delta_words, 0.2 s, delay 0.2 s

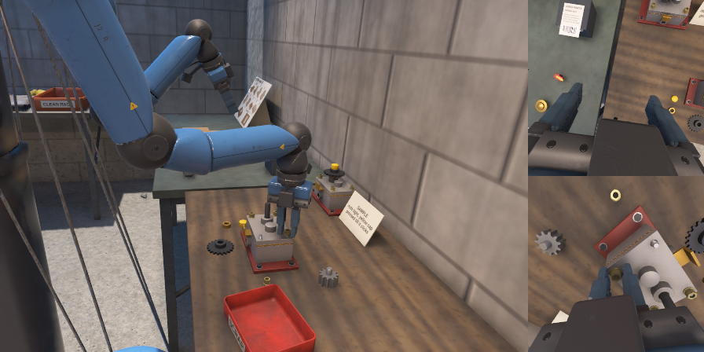R 75 427 764, 0 100 0, -96 0 30, 21. L -97 200 1137, 38 89 25, 25 16 -95, 94. Base. Camera 517, 2 36 93, 100 -4 0

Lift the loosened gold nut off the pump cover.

R right 1 up 1 tipaway 0 close 21 B500500500
